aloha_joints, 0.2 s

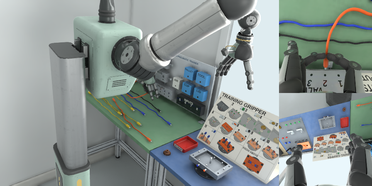R joints 151 44 -136 108 -80 38 51, 479 -311 1337, 0 0 -100, 0 100 0, 126, tips 0 -75 145, 23 74 147, 0 74 147, -23 74 147. L joints 76 51 -107 66 -57 1 22, 571 461 917, 6 1 -100, -9 100 0, 0, tips 0 12 129, 23 -84 143, 0 -6 131, -23 -78 145. Torso joints 914. Base. Camera -353 -964 1707, 47 78 -42, 87 -49 6
[1.330, 0.899, -1.869, 1.151, -1.002, 0.026, 0.377, 0.00, 0.000, 0.012, 0.129, 0.023, -0.084, 0.143, 0.000, -0.006, 0.131, -0.023, -0.078, 0.145, 2.633, 0.764, -2.374, 1.892, -1.399, 0.668, 0.884, 1.00, 0.000, -0.075, 0.145, 0.023, 0.074, 0.147, 0.000, 0.074, 0.147, -0.023, 0.074, 0.147, 0.914, 0.000, 0.000, 0.000]

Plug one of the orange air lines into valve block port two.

[1.337, 0.867, -1.869, 1.093, -1.013, 0.050, 0.358, 0.00, 0.000, 0.004, 0.124, 0.023, -0.089, 0.140, 0.000, 0.008, 0.122, -0.023, -0.078, 0.145, 2.633, 0.764, -2.374, 1.892, -1.399, 0.668, 0.884, 1.00, 0.000, -0.075, 0.145, 0.023, 0.074, 0.147, 0.000, 0.074, 0.147, -0.023, 0.074, 0.147, 0.914, 0.000, 0.000, 0.000]
